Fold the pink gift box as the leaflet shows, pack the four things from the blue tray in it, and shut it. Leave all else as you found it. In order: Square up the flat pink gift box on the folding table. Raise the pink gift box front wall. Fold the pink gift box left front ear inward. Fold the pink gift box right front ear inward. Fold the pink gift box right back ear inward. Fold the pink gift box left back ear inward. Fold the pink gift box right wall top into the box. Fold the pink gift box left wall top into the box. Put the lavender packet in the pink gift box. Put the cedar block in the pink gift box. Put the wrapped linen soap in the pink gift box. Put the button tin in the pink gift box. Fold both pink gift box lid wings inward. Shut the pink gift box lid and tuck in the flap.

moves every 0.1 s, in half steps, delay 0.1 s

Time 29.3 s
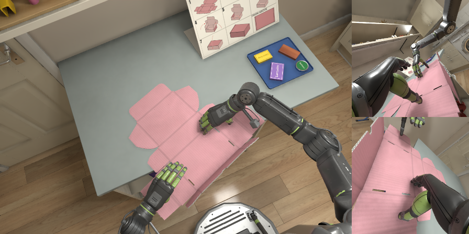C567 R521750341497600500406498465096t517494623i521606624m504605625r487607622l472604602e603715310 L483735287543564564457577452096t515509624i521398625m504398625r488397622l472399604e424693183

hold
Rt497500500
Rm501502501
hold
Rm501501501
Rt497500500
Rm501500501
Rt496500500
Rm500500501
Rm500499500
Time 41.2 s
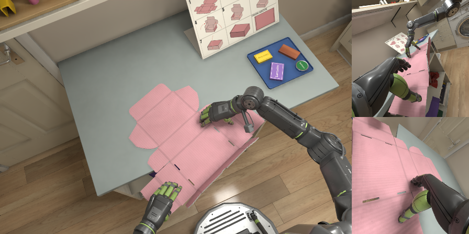C567 R520750345496600499400496497096t514488622i521606624m504607625r487607622l472604602e607718307 L481740266529587540461549422087t515505624i521402625m504403625r488402622l473404607e465724155

L515550475516510503500
Rt501498499 L494538500508508502500
Rt501496498 L471514525502508502500
Rt501496498 L456500536500512500500
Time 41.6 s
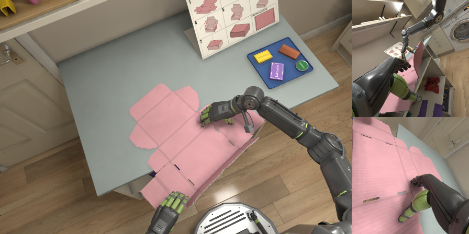C567 R521750344496600499400496497096t515487622i521606624m504607625r487607622l472604602e607718307 L482748263531583547455556431087t515505624i521402625m504403625r488402622l473404607e468725155

Rt500499500 L454498536500516500500
Rt500502502 L454498536500516502500
Rt500503502m499500500 L458498536500516500500
L460496536500516500500t499499500
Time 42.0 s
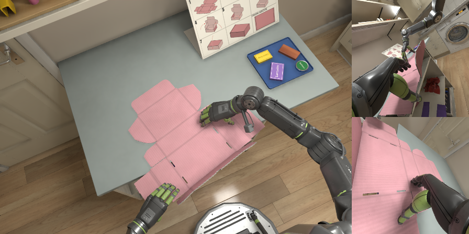C567 R520750345496600499400496498096t516486622i521606624m504606625r487607622l472604602e607718307 L472748271535583543447556436088t516505624i521402625m504403625r488402622l473404607e457727167

Rt499502501 L460496538500516500500
Rt499502501 L460496540500516500500
Rt499503501m501499500 L464498538500516502500t499499500
L470496533500512502500
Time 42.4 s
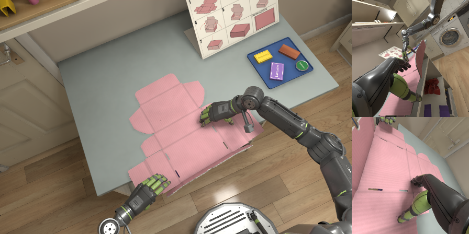C567 R520750345496600499400496498096t516487623i521606624m503607625r487607622l472604602e607718307 L463748280541583538440556443087t516504624i521402625m504403625r488402622l473404606e448728182

L479496525500510500500
L489496514t499500500
Rt499502500
hold
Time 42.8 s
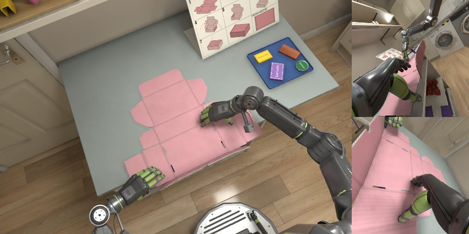C567 R520750345496600499400496498096t515488623i521606624m504606625r487607622l472604602e607718307 L459748284543583535436556447087t515504624i521402625m504403625r488402622l473404606e446727188

hold
Rm500501500
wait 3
Rt499501500
hold
hold
Rt500501500
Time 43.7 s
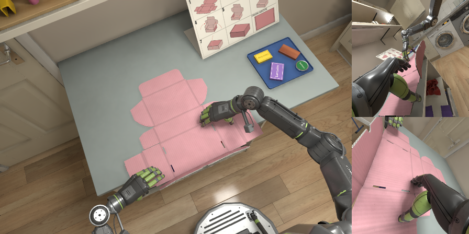C567 R520750345496600499400496498096t515489622i521606624m504607625r487607622l472604602e607718307 L459748284543583536436556447087t515504624i521402625m504403625r488402622l473404606e446727188

Rt500502500
hold
Rt501503501m499500501
Rt501504501
hold
Rt501502501
Rm500500499
hold
Rt500502500
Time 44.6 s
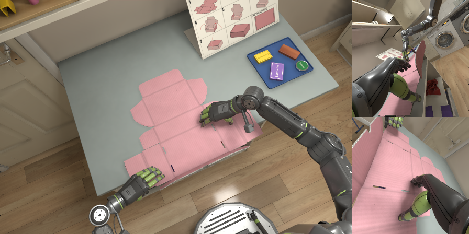C567 R520750345496600499400496498096t515491623i521606624m504606625r487607622l472604602e607717307 L459748284543583536436556447087t515504624i521402625m504403625r488402622l473404606e446727188

R500498496500496500500 L506494494502500500500t500504500i500496500m500495500r500495500l500495497
R493488486502484498500 L519482479506496498500
R487480477502474496500 L530470467512490493500r500497500
R483484471500470494500t500498500 L535468470519486489500l499496498
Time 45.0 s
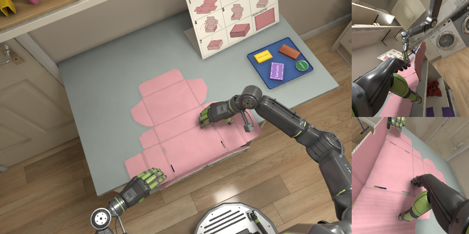C567 R519748342498600500401498487096t515492623i521606624m504606625r487607622l472604602e605716308 L462744281544580541440560447095t515508624i521398625m504398625r488397622l473402606e449728181

R483492473500470492500t500496500 L539468478523482487500
R485500477500472492500t500496500 L539470484525482485500
R489506481500478496500 L540472492523484487500
R495514488500488498500 L549480516514488491500
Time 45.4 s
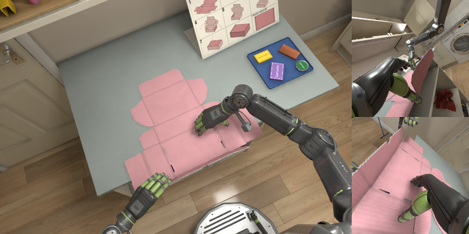C567 R515748337503600501406504467096t515488623i521606624m504606625r487607622l472604602e599714310 L470738278544567559453574452095t515508624i521398625m504398625r488397622l473400605e462733172

R500520496 L551486532508494494500
R502522500 L531492523504498498500
R504528498m500501501 L505496514500500500500
R504526498 L489498528498504498500
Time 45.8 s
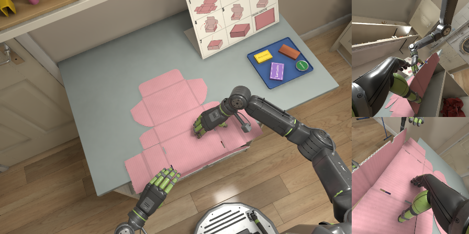C567 R515750337500600501406501466096t515488623i521606624m505606624r487607622l472604602e599715310 L477735283544564563456577453095t515508624i521398625m504398625r488397622l473400605e466736175

Rm499501502 L478498549496510496500
L475496559492518492500
Rm499501503 L481494561488524489500t500499500i500501500m500501500r500501500
R504524498m499502503 L493496562487524487500
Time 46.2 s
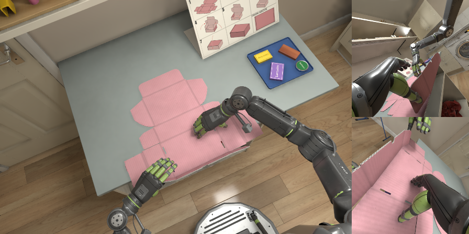C567 R515750337499600501406499466096t515488623i521606624m505605624r487607622l472604602e599715309 L473735294555564553454577455096t516509624i521399626m504398625r488398622l473400605e457735191

L505496562487522487500t499498500i500502500r500506500l500503501
L521498555490520492500t499491502i500503501m500502500
Rm498503502 L536500546492518496500
Rm498504502 L546504534492518500500t499491502i500503501m500503501r500502500l499499500
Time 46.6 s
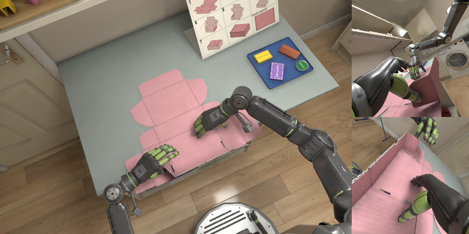C567 R515750337499600501406499465096t515488623i521606624m505605625r487607622l472604602e599715309 L478735305567564538453576456088t516504625i521401626m504400625r488403622l473406607e453734209

L551506522490518502500m500502500r500502500
L549510512486522501500
Rm497504501 L544512504484522501500i500501500
Rm497504501 L534514498486518501500t500497500i500502500
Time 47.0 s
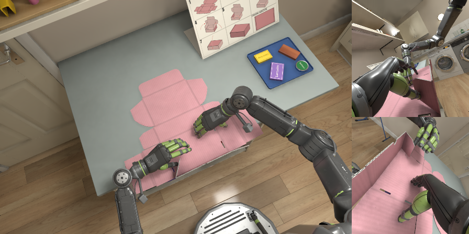C567 R515750337498600501406499465096t515488623i521606624m505605626r487607622l472604602e599715309 L489737307571568521445571456081t515499626i521404627m504402625r488405622l472404607e454732218

Rm497505501 L526512491490514502500t500496500i500502500m500501500
L523510487492512502500t500495500i500502500m500502500
Rm497505500 L521508489492510502500t500494500i500503500m500503500r500501500l500501500
Lt501493500i500503500m500503500r500502500
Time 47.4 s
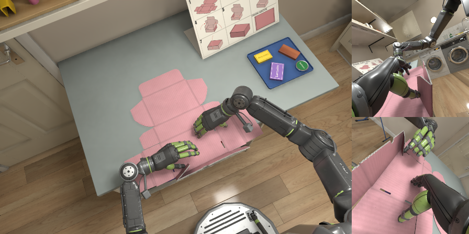C567 R515750337498600500406499465096t515488623i521606624m505606626r487607622l472604602e599715309 L494739305571570509440567457073t514494626i521407627m504404625r488405622l472405607e454732221

L496498502502498500500i500503500l500501500
Rm496505500 L471488511510488496500t501502500i500499500m500500501r500499500
L451482516516478495500t500513499i500492499m500495500r500494500l500497499e491500478
L445482509518472497500t500517499i500490499m500494500r500492500l500495498
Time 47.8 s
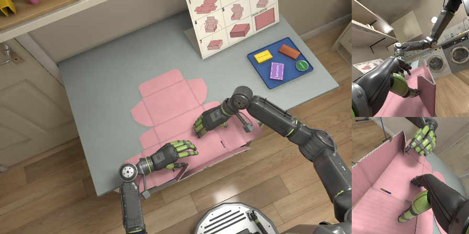C567 R515750337498600500406499465096t515488623i521606624m504607625r487607622l472604602e599715309 L489737307571568519444571457075t515495626i521406627m504404626r488404622l472405607e453732218

L446484497518474499500t500514498
Rm496505501 L445488485514478499500t501506499l500496498
L447492479510484498500m500499500
L469496487506492498500
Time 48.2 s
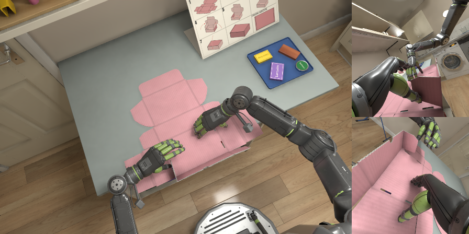C567 R515750337499600500406499465096t515488623i521606624m504606625r487607622l472604602e599715309 L478735305567564538452576456094t515508624i521399626m504399625r488399622l472400604e452733209

hold
hold
Rm497506501
hold
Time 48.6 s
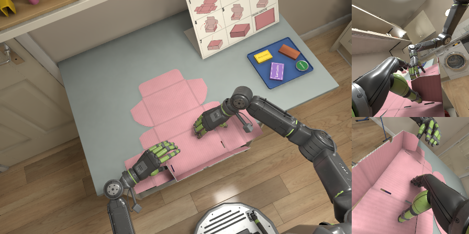C567 R515750337499600500406499465096t515488623i521606624m504606625r487607622l472604602e599715309 L477734305567563539453577456094t515508624i521399626m504399626r488399622l472399604e453733209

hold
L496502502
hold
hold
R508496500500502492500t500502501i500496502m498502501r500498500l500498501 L469478531502502498500t500498500i500499500m500502500r500502500l500498499
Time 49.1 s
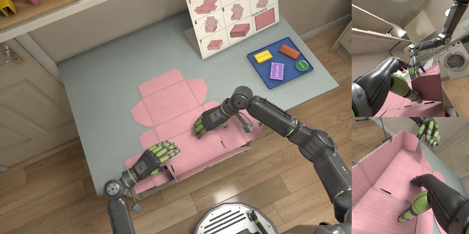C567 R515750337498600500406499465096t515488623i521606624m504606625r487607622l472604602e599715309 L476735305567563539453577456094t515508624i521399626m504399626r488399622l472399604e453733209

R518470503498504498500t500505501i500494502m500500501r500496500l500497502 L439456559506506498500t500496500i500508500m500504500r500505500l500505503
R531458511495506514500t500518504i500488503m502493500l500498501 L429444571506506500500t500496500m500504500
R549464514493508528500t500533504i499483503m502487500 L441448561502502504500t500496500i500502499m500505500r500505500l500506503
R562472511490508534500t500497499i500504499m501497499 L468464543491492512500t500496500i500501499m500505500r500504500l500502501
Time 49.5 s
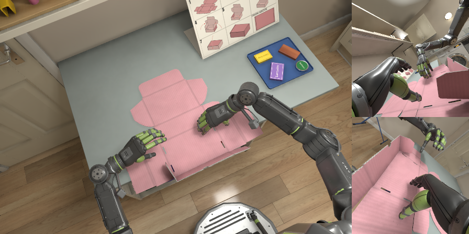C567 R520744339488599497406488469075t515506627i521593627m504600626r488603622l472601604e607716308 L462725319568562538452578460083t515503625i521406626m504404625r488404622l472404607e447724226

R564474509490508536500t500485497m500502499 L495486524483484519500t500495501i500501500m500501500l500501501
R560478505490508536500 L514504509479478521500t500481501i500510501m500504500
R558480495490508534500 L522516499477476521500t500494501i500503501m500502500
R561484471490508534500 L528522491477476521500t500484499i500509500m500506499
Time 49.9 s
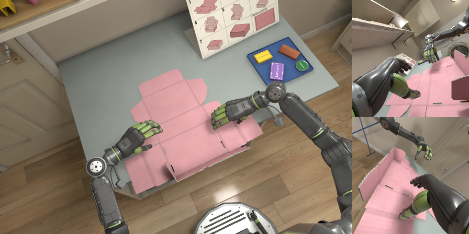C567 R533739340462592491411461476095t515492624i521602625m504602625r488603622l472602604e621720300 L463726322553577536448563442064t515489626i521412626m504408625r488407622l472405607e444722224

R565486447492510536500 L533524490477478521500t500510499i500495499m500499500
R567488429492512536500 L537524488477478519500
R566488419492512534500 L537524486477478519500t500512499
R552492416496514534500 L537524486477478521500
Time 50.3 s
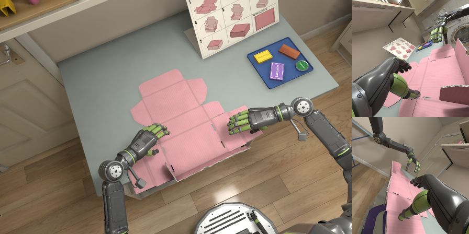C567 R546735327439578490423438487096t515492624i521602625m504602625r488603622l472602604e639726280 L470732319534589529451543424075t515498625i521408625m504408625r488407622l472405607e441722217

R530494417499516532500 L535526488475476521500
R486500423505522526500 L535526490475476519500
R451504434509526518500e489530403 L533528490477478519500
R458502460508518510500e489518443 L533528490477478521500
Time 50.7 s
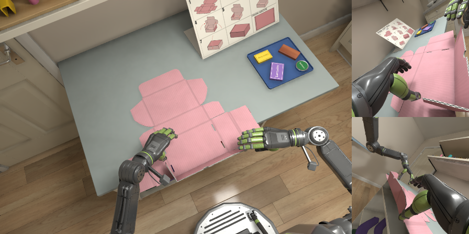C567 R545735311424565504435424496096t515491624i521602625m504602625r488603622l472602604e642733255 L477738317516597516460521411077t515499625i521407625m504408625r488407622l472405607e441721219

R485498485e495506482 L533528490477478521500
Re498502500 L532538492479478519500
L526548493481482515500
L516540493490490510500
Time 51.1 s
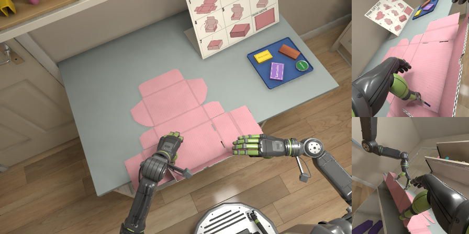C567 R543735310423563507436423497096t515491624i521602625m504602625r488603622l472602604e641733253 L483747314501600501473502404077t515499625i521407625m504408625r488407622l472405607e446724225

L504526494
L500520496500500500500
L498520498
L500524498
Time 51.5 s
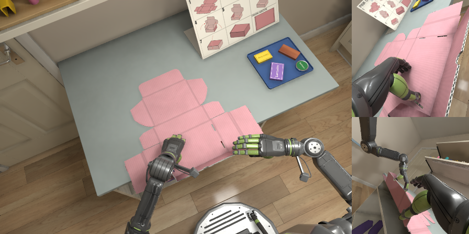C567 R543734309423563507436423497096t515491624i521602625m504602625r488603622l472602604e641733253 L483751314500600501475501403077t515500624i521407625m505408625r488407622l472405607e447725225

L498532496
L498532496t500499500m499498501
Lt500498500m499497501
Lm500496501
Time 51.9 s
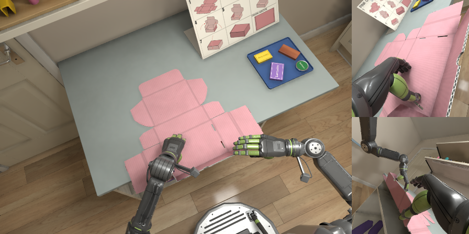C567 R543734309423563507436423497096t515491624i521602625m504602625r488603622l472602604e641733253 L484751314500600501475501403078t515501624i520407625m504410625r488407622l472405607e447725225

L496532494t500497501i501500500
Lt501496501m500495501
Li501500500
R496500504 Lm499494502
R494502506 Lt501496501
Lm499493502
R496500504 Lt501495501
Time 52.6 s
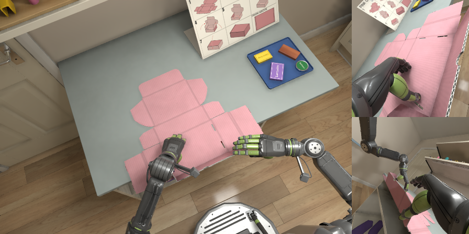C567 R543735310423563507436423497096t515491624i521602625m504602625r488603622l472602604e641734253 L484751314500600501475501403077t515500624i521407625m504409625r488407622l472405607e447725225

hold
Lm500492501
R492502506
R475504523 Lm500492501
R460506542498498500500 Lt501495500m500492501
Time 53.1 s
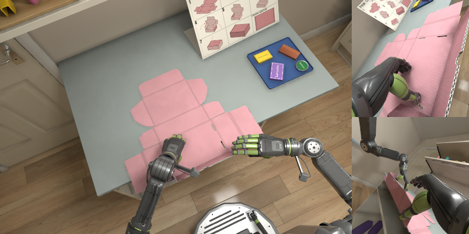C567 R541735311423563507437423497096t515491624i521602625m504602625r488603622l472602604e639734255 L484751314499600501475501403077t515500625i521407625m504408625r488407622l472405607e447725225

R457500554492490500500 Lm500492501
R459492558486480497500
R457492556482474497500 Lt501495501m500491501
R450494550480474499500t499502500i500499500m500499500r500495500l500498501
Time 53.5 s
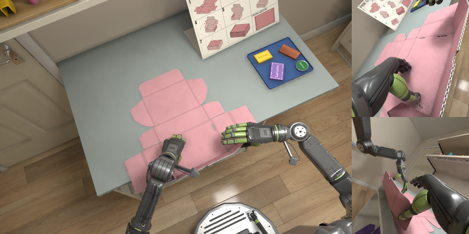C567 R532734322424564491436423495096t516491624i521602625m504602625r488603622l472602604e629735274 L484751314499600501475501403077t515500624i521407625m504408625r488407622l472405607e447725225

R440494533484476499500r500499500l500499501
R435496515488480497500t499501500i500494500m500495500r500495500l500498501
R436500497490482494500m500495500r500496500l500496502 Lm499490502
R439506483492480492500i500495500m500495500r500496500l500499501
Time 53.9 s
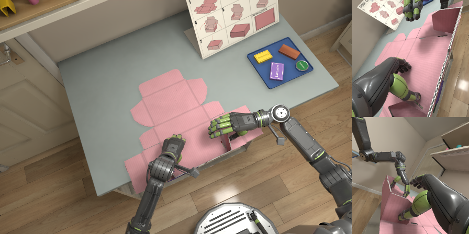C567 R519733324429564472435424492092t516490624i521596625m504598625r488597622l472599605e615733287 L484751314499600501475501403077t515500624i521407625m504408625r488407622l472405607e447725225

R449512472491476488500t499510502i500499501m500499500r500497500l500496502 Lt501494501
R461516468489474485500t499512502 Lm499489501
R475516471493480488500t500513502i500497501m500499501r500497500l501496502
R485514475494486492500t501509501i500496500m500498500
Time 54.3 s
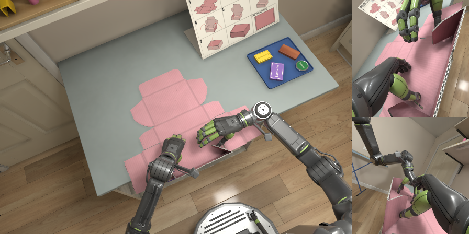C567 R511736317441568456430430485080t514500625i521595626m504597625r488594622l472595607e607731293 L484751314500600501474501403077t515500624i521407625m504408625r488407622l472405607e447725225

R491514478496488494500t501507501 Lm499488501
R493512480496490494500t501507500i500497500m500498500
R495506488498494496500t501507500i500496500m500498500
R500500502500500500500t501506500i500497500m500498500
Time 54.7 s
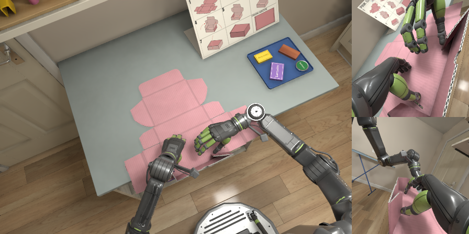C567 R510739312448570451429433481068t515509626i521590626m504594625r488593622l473593608e605731293 L484751314500600501474501403077t515499624i521407625m504408625r488407622l472405607e447725225

R507488528504512508500t500499500i500501500m499500500r500501500l500502499 Lm499488500
R516480547505522514500t500488500i500508500m500505500r500506500l499505498 Lm498487500
R526480547509526514500t500482499i500512499m500508500r500509500l499507497
R534484540511526515500t500485498
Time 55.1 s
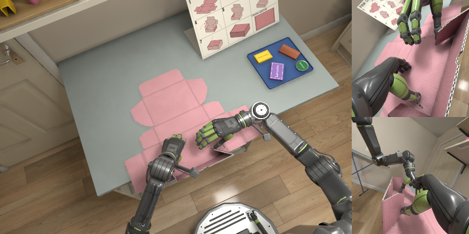C567 R513735320436567461432428487083t515499626i521597626m504598625r488599622l472598606e609732291 L483751314500600501474501403079t515500625i521407625m504405625r488407622l472405607e447725225

R544488534509524512500 Lm499491501
R550494538506520510500t500504500i500496500m500495500r500494500l501496502e541502480 Li499502500m500496500
R537504562510518508500t500510500m500494500r500490500l501496502 Lt500490501i499505501m501503501
R522512585514520509500i500496500r500495500l500496502 Lt500482500i499509500m501506500
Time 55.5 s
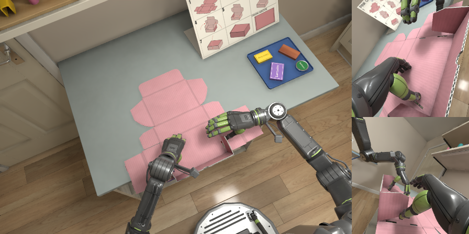C567 R522734330426563477437423492083t515498625i521596626m504596625r488595622l472597606e616733287 L484751314499600501475501403079t515500625i521409626m503403625r488407622l472405607e447725225

R513516597516522509500t500502500i500496500m500495500r500496500l500496502 Lt501478500i500510501m501507501
R511518597516522507500t500501500i500496500 Lt501477500m501507500
R514518595516522507500i500496500m500497500 Lt501479500i500507500
R514518595518522507500t501512500i500496500 Lt501487500i500504500m500504500
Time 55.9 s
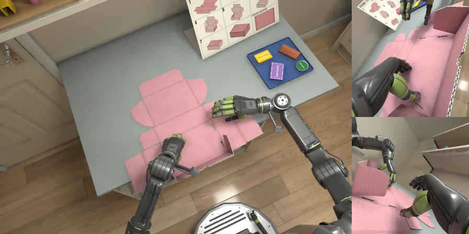C567 R525737351420559497441420493074t515502625i521592626m504591625r488592622l472593608e610731292 L484751315500600501475501403070t515495625i521411626m504409625r488407622l472405607e447725225

R514518595518524507500t500499500i500501500 Lt500493500i500502500
R510516585514522505500t501514500i500492500m500495500 Lt500497500i500501500m500500501
R506508550508512502500t500495500i500501500m500499500 Lt500499500i500499500
Rt500495499m500501500 Lt500500501m500499500
